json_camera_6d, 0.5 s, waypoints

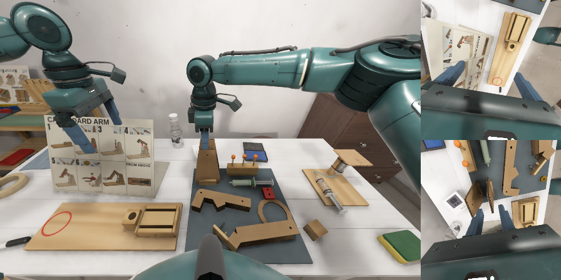R -16 5 453, 0 79 61, 1 61 -79, 34. L -272 -18 359, 1 79 61, -1 61 -79, 110. Base. Head 0 38. Camera 514, 0 -79 -62
{"right": {"position": [-0.016, 0.005, 0.453], "rotation": [1.000, -0.006, 0.002, 0.006, 0.613, -0.790], "gripper": 0.034}, "left": {"position": [-0.272, -0.018, 0.359], "rotation": [1.000, -0.002, -0.009, -0.006, 0.613, -0.790], "gripper": 0.110}, "base": [0.000, 0.000, 0.000], "head": [0.001, 0.664]}

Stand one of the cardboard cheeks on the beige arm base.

{"right": {"position": [-0.013, 0.051, 0.489], "rotation": [1.000, -0.007, 0.003, 0.007, 0.619, -0.786], "gripper": 0.034}, "left": {"position": [-0.272, -0.018, 0.359], "rotation": [1.000, -0.002, -0.009, -0.006, 0.613, -0.790], "gripper": 0.110}, "base": [0.000, 0.000, 0.000], "head": [0.001, 0.664]}
